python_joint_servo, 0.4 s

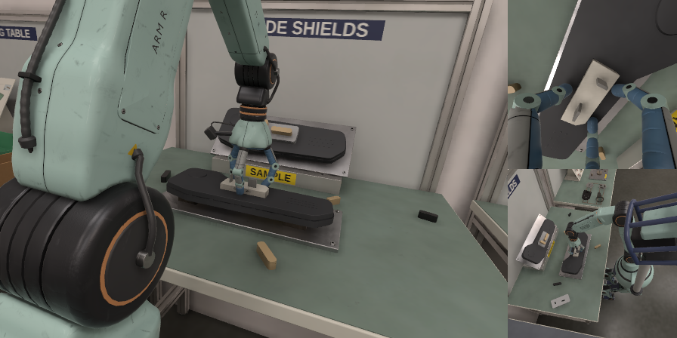R joints 0 5 113 0 51 0, 390 -2 71, -1 0 -100, 100 0 -1, 67, tips 0 -42 147, 35 21 147, -35 21 147. Torso joints 198. Base. Camera -206 -209 317, 90 29 -32, 33 -94 8
arm.servo_j([0.007, 0.094, 1.979, 0.005, 0.896, -0.006])
arm.gripper.move(0.067)
arm.move_thumb(0.000, -0.042, 0.147)
arm.move_index(0.035, 0.021, 0.147)
arm.move_middle(-0.035, 0.021, 0.147)
torso.move(0.198)
base.move(0.000, 0.000, 0.000)

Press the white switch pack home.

arm.servo_j([0.006, 0.090, 1.954, 0.006, 0.926, -0.005])
arm.gripper.move(0.069)
arm.move_thumb(0.000, -0.043, 0.147)
arm.move_index(0.036, 0.021, 0.146)
arm.move_middle(-0.037, 0.021, 0.147)
